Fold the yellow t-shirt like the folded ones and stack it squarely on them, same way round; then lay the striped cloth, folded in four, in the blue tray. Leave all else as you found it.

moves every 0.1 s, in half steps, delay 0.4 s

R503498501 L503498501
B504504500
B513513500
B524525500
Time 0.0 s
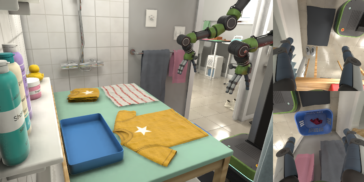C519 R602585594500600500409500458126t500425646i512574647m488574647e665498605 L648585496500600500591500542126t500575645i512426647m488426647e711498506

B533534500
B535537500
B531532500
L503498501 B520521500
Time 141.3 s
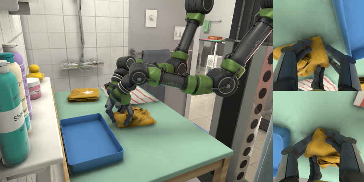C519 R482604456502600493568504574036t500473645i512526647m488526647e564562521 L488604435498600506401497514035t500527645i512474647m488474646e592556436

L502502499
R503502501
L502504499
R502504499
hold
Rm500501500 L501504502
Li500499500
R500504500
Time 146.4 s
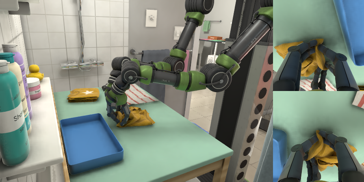C519 R482605456511599503567490574001t500494645i512510648m488515645e558558517 L487605435511599505402511515000t500506644i512489646m488489646e584552436

R503504501
L502504499
hold
hold
hold
hold
R501506502 L502502499
hold
R501504502 L502504499
L502504499
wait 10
R506496504497500504500 L506494499501502506500
R509486504493500508500 L510486497502502513500
R513476507490500512500 L513476498504502516500
R515468508489498514500 L515468499505502518500
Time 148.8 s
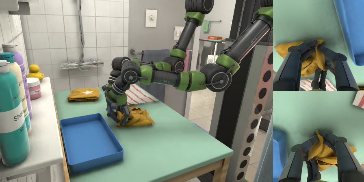C519 R482605456511599503567491574000t500495645i512510648m488514645e558558517 L487605435511599505402511515000t500505644i512489646m488489646e585552436

R515462508489498514500 L515462499505502518500
R513460507489498514500 L515460499503502519500
R513458507491498513500 L513458500503502519500
R511458508491498513500 L513458500503502519500
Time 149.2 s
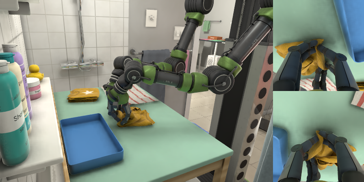C519 R483603456506600499567497574000t500495645i512510648m488514645e561561519 L488602436505600506401504516000t500505644i512490646m488489646e589555436

R513456507490500516500 L513454500501504520500
R513452507492500520500 L514452502500504522500
R513448509493500522500 L515448503497504524500
R514446511494500523500 L515444503495502525500
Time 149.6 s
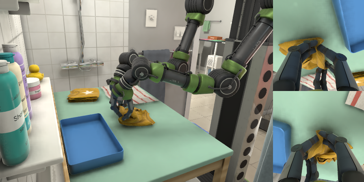C519 R484597457499600494566505575000t500495645i512510648m488514645e566563522 L490596436495600508402494517000t500505644i512490645m488489646e595558436

R513442512494500523500 L513442504495502525500
R513442512495500525500 L513440504495502525500
R510440511495500525500 L513440504495504525500
R510442511495500525500 L511440504495504525500
